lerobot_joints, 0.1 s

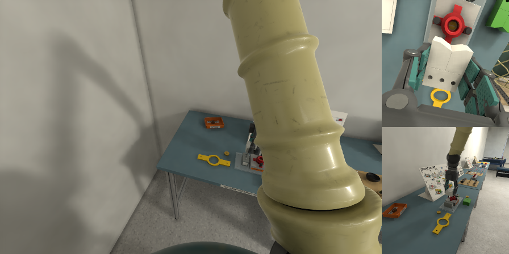R joints 139 2 -43 125 53 -33 47, 496 -536 137, 0 0 -100, -76 65 0, 53. Torso joints 688. Base. Camera 129 -34 698, 72 -30 -63, -39 -92 0
{"j1.pos": 138.8, "j2.pos": 1.6, "j3.pos": -42.8, "j4.pos": 124.8, "j5.pos": 52.8, "j6.pos": -33.0, "j7.pos": 47.2, "grip.pos": 48, "t1.pos": 688.1, "forward.pos": 0.0, "left.pos": 0.0, "turn_left.pos": 0.0}

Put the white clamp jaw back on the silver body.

{"j1.pos": 138.5, "j2.pos": 2.0, "j3.pos": -42.6, "j4.pos": 124.7, "j5.pos": 53.0, "j6.pos": -32.6, "j7.pos": 47.0, "grip.pos": 39, "t1.pos": 688.1, "forward.pos": -0.1, "left.pos": 0.0, "turn_left.pos": 0.0}
